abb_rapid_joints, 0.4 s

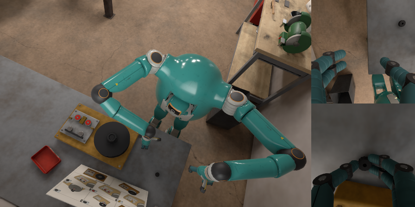R joints 98 45 -101 118 80 -63 74, 350 -77 22, -1 0 -100, 93 36 0, 16, tips 0 -16 145, 12 17 146, -12 17 147. L joints 106 80 -85 117 -75 82 -34, 413 243 215, 1 0 -100, -3 -100 0, 62, tips 0 40 146, 12 -39 146, -12 -39 147. Torso joints 470. Base. Camera 611 -41 1103, -44 -9 -89, -46 88 14
T_ROB_R: MoveAbsJ [98.2,44.8,-101.2,118.1,80.5,-63.2,73.9], vmax, fine, tool0;
T_ROB_R: g_MoveTo 15.7;
T_ROB_R: Set_thumb [0.0,-15.8,144.9];
T_ROB_R: Set_index [11.5,16.8,146.3];
T_ROB_R: Set_middle [-11.5,17.2,146.5];
T_ROB_L: MoveAbsJ [106.0,79.9,-85.1,117.0,-75.3,82.3,-33.5], vmax, fine, tool0;
T_ROB_L: g_MoveTo 61.7;
T_ROB_L: Set_thumb [0.0,40.0,145.6];
T_ROB_L: Set_index [11.5,-39.0,146.5];
T_ROB_L: Set_middle [-11.5,-38.7,146.6];
Set_torso [469.9];
Set_base [0.0,0.0,0.0];

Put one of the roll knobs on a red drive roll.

T_ROB_R: MoveAbsJ [103.0,48.3,-97.6,121.3,87.2,-66.5,67.1], vmax, fine, tool0;
T_ROB_R: g_MoveTo 0.7;
T_ROB_R: Set_thumb [0.0,0.2,137.5];
T_ROB_R: Set_index [11.5,3.8,141.3];
T_ROB_R: Set_middle [-11.5,3.3,141.5];
T_ROB_L: g_MoveTo 62.1;
T_ROB_L: Set_thumb [0.0,40.2,145.7];
T_ROB_L: Set_index [11.5,-39.3,146.5];
T_ROB_L: Set_middle [-11.5,-39.4,146.6];
